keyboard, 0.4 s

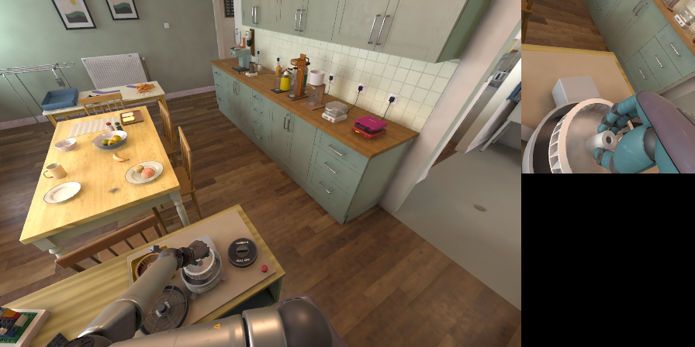R -259 835 423, 0 100 0, 34 0 94, 17, tips 15 29 124, 24 60 125, 7 61 125, -10 43 55, -22 42 50. Base. Camera 1765, 0 65 76, 100 0 0

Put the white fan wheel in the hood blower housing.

> d1 f18 x15
